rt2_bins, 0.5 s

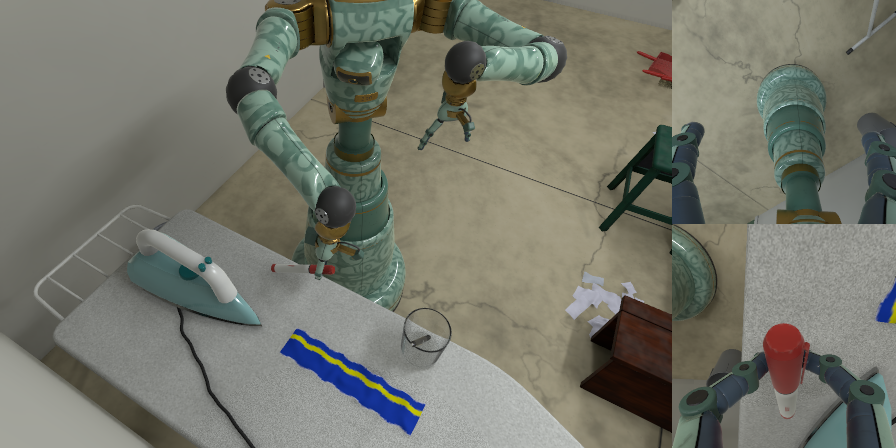R 505 -216 952, 1 -15 -99, 85 -52 9, 13, tips 0 -12 96, 0 12 97. L 356 73 1079, 0 0 -100, 0 -100 0, 83, tips 0 50 96, 0 -49 97. Camera 950 -310 1653, -61 16 -78, 25 97 1

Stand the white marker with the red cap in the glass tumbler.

0 157 153 173 177 81 93 254 128 130 127 128 126 126 128 128 128 128 128 128 0 128 128 128 128 128 128
